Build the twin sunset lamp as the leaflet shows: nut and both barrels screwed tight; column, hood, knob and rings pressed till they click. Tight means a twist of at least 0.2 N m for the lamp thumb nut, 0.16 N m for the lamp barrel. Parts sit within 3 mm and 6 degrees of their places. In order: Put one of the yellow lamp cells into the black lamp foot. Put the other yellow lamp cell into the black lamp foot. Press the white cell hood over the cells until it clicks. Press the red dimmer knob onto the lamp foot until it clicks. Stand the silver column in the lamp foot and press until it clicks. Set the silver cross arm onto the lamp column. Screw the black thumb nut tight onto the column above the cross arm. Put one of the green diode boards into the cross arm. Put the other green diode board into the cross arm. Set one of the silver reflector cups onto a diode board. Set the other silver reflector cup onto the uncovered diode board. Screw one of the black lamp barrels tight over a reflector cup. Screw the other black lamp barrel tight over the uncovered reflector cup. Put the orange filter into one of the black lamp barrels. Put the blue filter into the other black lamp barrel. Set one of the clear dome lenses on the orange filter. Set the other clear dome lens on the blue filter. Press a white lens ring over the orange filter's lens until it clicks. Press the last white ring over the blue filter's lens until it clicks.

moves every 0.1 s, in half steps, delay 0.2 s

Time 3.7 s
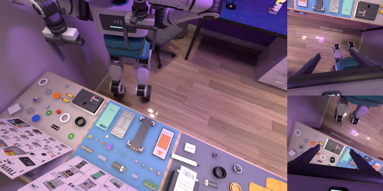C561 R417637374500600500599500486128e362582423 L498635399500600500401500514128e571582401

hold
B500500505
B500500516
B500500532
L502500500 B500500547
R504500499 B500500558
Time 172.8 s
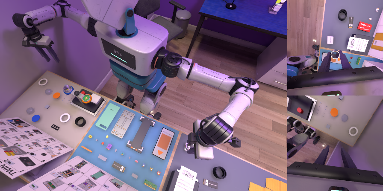C561 R358673408500600500401500512050e375630477 L549665277501600500489500401034e603623323

L398494537
L397494539
L397494539e432500431
L398494540e425496432
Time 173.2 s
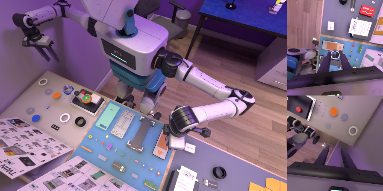C561 R358673408500600500401500512050e375630477 L524664286501600500489500401034e592624307

L401494544e416492436
L400496545e411492441
L399494547e409480449
L401494548e406460460
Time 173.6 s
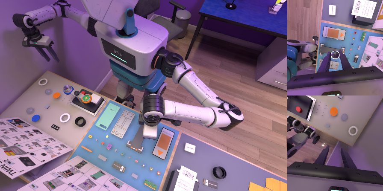C561 R358673408500600500401499512050e375630477 L502663296501600500489500401034e574622292

L403496549e404462468
L405496550e404462477
L404496552e402460485
L404496552e398466493
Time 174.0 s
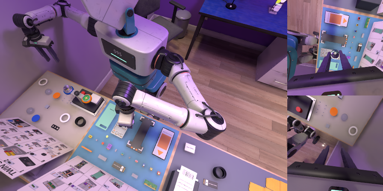C561 R358673408500600500401500512050e375630477 L480662306501600500489500401034e552614285

L405498553
L405500554
L405500557
L407500558
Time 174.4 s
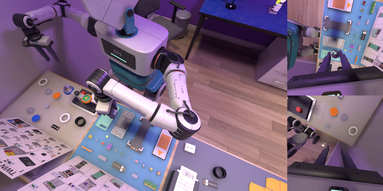C561 R358673408499600500401499512050e375629477 L462661316501600500489500401034e528608284

L407502558
L407502558
L410502557
L417502552
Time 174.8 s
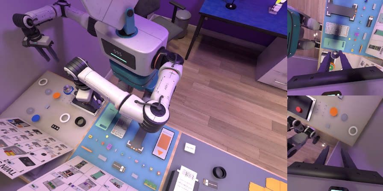C561 R358673408500600500401499512050e375629477 L439662331501600500489500401034e504606291

L428504544
L452512527
L477520513
L494514504
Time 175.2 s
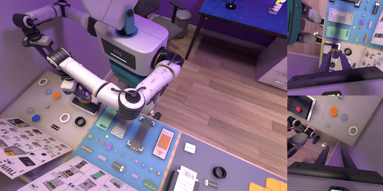C561 R358674408500600500401500512050e375629477 L426664339501600500489500401034e490605300

L498504499
hold
hold
hold
L501508498
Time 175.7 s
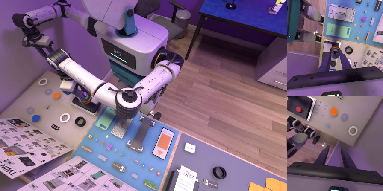C561 R358673408500600500401500512050e375629477 L426665339500600500489500401034e489607300

L501518498
L501520498
L500516500
L500510500
hold
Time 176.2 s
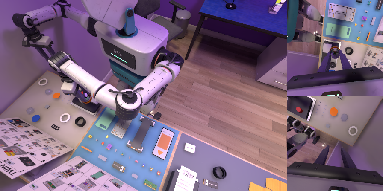C561 R358673408500600500401500512050e375629477 L426668339500600500489500401035e489608299

hold
hold
L500500500500500500510
L500500500500500500507
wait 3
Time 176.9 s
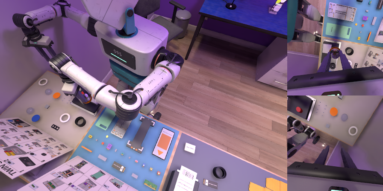C561 R358673408500600500401500512050e375629477 L426669339500600500489500401034e489609299

hold
hold
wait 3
R510490480500500500505 L501476498
R525482456500500500512 L507452495
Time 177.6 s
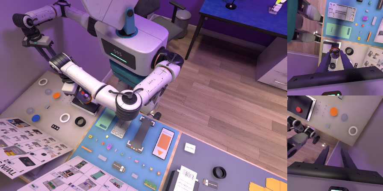C561 R358673407500600500401500513050e375629477 L426669339500600500489500401041e489609299

R536474435 L530444482
R545468422498500499518 L556454466500500500503
R550466411 L576484453
R552468408 L586512447500500500505e588508451
